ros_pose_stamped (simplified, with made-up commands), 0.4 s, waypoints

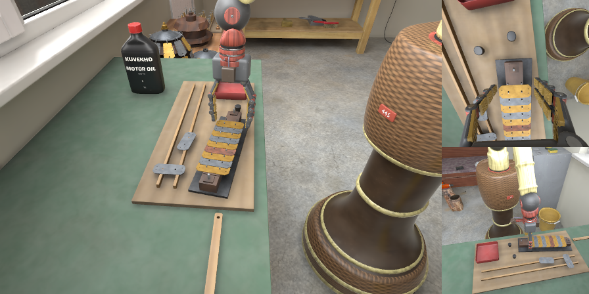R 637 -111 64, 2 6 -100, -87 49 1, 89. Camera 824 507 504, -18 -74 -65, -97 26 -2
pose: {position: {x: 0.6368, y: -0.1114, z: 0.0638}, orientation: {x: -0.505, y: 0.863, z: 0.019, w: 0.025}}
gripper: {position: 0.0894}

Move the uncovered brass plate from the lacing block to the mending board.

pose: {position: {x: 0.6373, y: -0.1110, z: 0.0594}, orientation: {x: -0.508, y: 0.861, z: 0.019, w: 0.027}}
